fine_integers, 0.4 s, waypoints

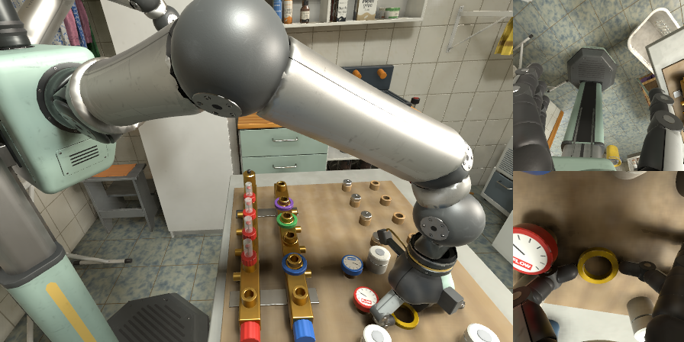R 201 -779 9, 0 0 -100, 81 -59 0, 46, tips 0 -33 129, 23 100 132, 0 31 131, -23 102 129. L 408 -47 239, 0 0 -100, 0 -100 0, 126, tips 0 76 145, 23 -74 147, 0 -74 147, -23 -74 147. Base. Camera -151 -726 482, 70 50 -52, 56 -83 -4
20102,-77911,891,28006,14213,58,4614,0,-3318,12889,2303,9964,13185,0,3065,13059,-2303,10226,12922,40825,-4747,23855,-31387,-1,37,12610,0,7575,14486,2303,-7408,14653,0,-7408,14653,-2303,-7408,14653,0,0,0

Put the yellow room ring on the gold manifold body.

20153,-77895,794,27978,14220,87,2943,0,-3162,13063,2303,9865,13284,0,2473,12843,-2303,9726,13322,40835,-4695,23873,-31386,-1,32,12610,0,7575,14485,2303,-7408,14653,0,-7408,14653,-2303,-7408,14653,3,-5,-1
